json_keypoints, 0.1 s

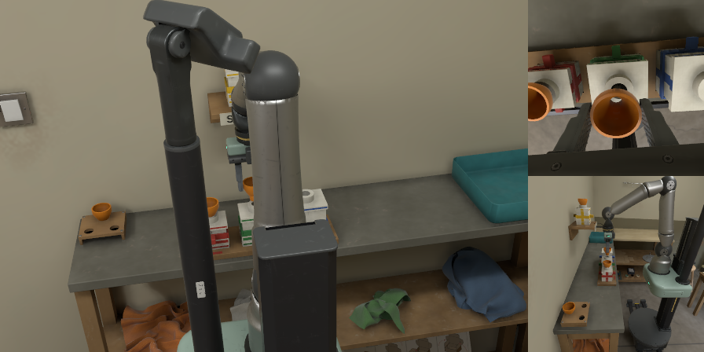R 428 6 170, 0 1 -100, 1 -100 -1, 51. Base. Camera -904 127 936, 87 -10 -49, -14 -99 -6
{"arm": {"points": [428.8, 5.1, 290.0, 428.0, 41.6, 170.3, 428.9, -29.5, 169.7]}, "base": [0.0, 0.0, 0.000]}

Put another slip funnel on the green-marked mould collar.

{"arm": {"points": [428.7, 2.1, 288.6, 428.1, 33.5, 168.7, 428.9, -28.1, 168.4]}, "base": [0.0, 0.1, 0.000]}
